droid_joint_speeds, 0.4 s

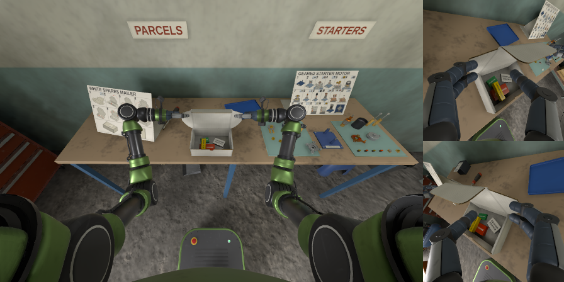R joints 15 26 99 86 -101 74, 661 -161 1081, 58 61 -54, 48 -79 -38, 56, tips 0 -38 146, 12 36 147, -12 36 146. L joints 15 26 98 86 -102 73, 664 158 1082, 58 -62 -54, -49 -79 37, 57, tips 0 38 146, 12 -35 147, -12 -36 146. Torso joints 591. Base. Head 0 53. Camera 109 0 1589, 60 0 -80, 0 -100 0

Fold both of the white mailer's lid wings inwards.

[-0.01, 0.00, -0.06, -0.16, -0.10, -0.20, 0.55, 0.000, 0.000, 0.000, 0.000, 0.000, 0.000, 0.000, 0.000, 0.000, -0.01, 0.00, -0.06, -0.16, -0.09, -0.18, 0.56, 0.000, 0.000, 0.000, 0.000, 0.000, 0.000, 0.000, 0.000, 0.000, 0.000, 0.000, 0.000, 0.000, 0.00, 0.00]
